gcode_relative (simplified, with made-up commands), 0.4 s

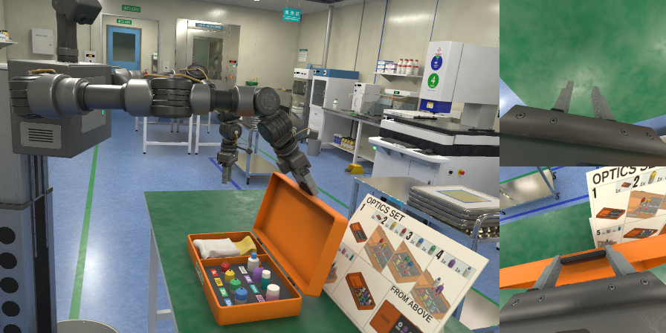R 824 -205 278, 55 18 -82, 31 -95 0, 80. L 573 292 132, 0 0 -100, -32 -95 0, 35. Base. Camera 624 -1332 607, 2 97 -25, 100 0 9

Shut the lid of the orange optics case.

T1 G91 G1 X-23.3 Y-7.5 Z7.4 A0.4 B-0.6 C0.0 S77.1
